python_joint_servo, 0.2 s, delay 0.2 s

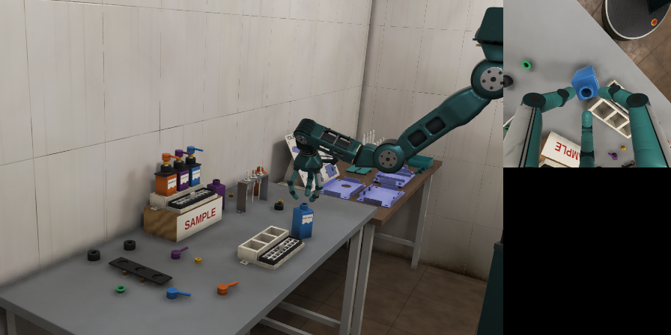R joints -30 37 69 -41 -100 -103, 548 189 150, 0 0 -100, -55 83 0, 42, tips 0 -29 153, 25 15 153, -26 15 152. Torso joints 811. Base. Camera -630 1332 702, 76 -59 -28, -60 -80 6
arm.servo_j([-0.526, 0.645, 1.199, -0.712, -1.740, -1.794])
arm.gripper.move(0.042)
arm.move_thumb(0.000, -0.029, 0.153)
arm.move_index(0.025, 0.015, 0.153)
arm.move_middle(-0.026, 0.015, 0.152)
torso.move(0.811)
base.move(0.000, 0.000, 0.000)

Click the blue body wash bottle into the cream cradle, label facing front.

arm.servo_j([-0.523, 0.644, 1.147, -0.703, -1.701, -1.756])
arm.move_middle(-0.025, 0.015, 0.152)
